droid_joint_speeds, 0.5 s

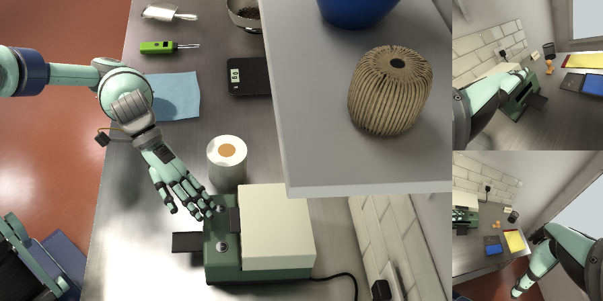R joints 136 14 -85 110 -80 94 -84, 381 46 408, 0 0 -100, 100 0 0, 96, tips 15 -12 123, 21 106 124, 4 106 125, -13 107 122. L joints -5 54 16 131 52 -75 38, 464 359 115, 15 -25 -96, -98 -14 -12, 31, tips 55 -104 74, 27 -145 95, 5 -154 102, -17 -145 97. Torso joints 460. Camera 915 84 923, -44 45 -78, 73 68 -2

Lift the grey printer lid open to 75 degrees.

[0.00, 0.00, 0.00, 0.00, 0.00, 0.00, 0.00, 0.00, 0.000, 0.000, 0.000, 0.000, 0.000, 0.000, 0.000, 0.000, 0.000, 0.000, 0.000, 0.000, 0.01, -0.01, -0.03, -0.03, -0.03, 0.03, -0.01, 0.68, 0.000, 0.000, 0.000, 0.000, 0.000, 0.000, 0.000, 0.000, 0.000, 0.000, 0.000, 0.000, 0.000]
